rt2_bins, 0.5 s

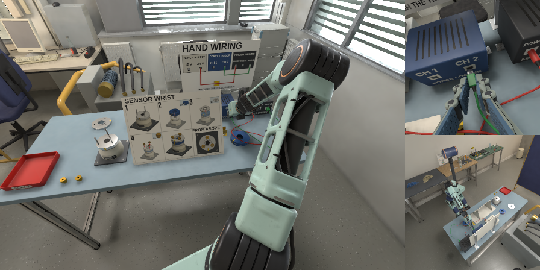R 640 -353 61, 64 -16 -75, -26 -97 -1, 15. Base. Camera -5 102 666, 65 -28 -70, -40 -92 0

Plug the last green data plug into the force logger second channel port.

0 139 125 129 128 128 128 255 128 128 128
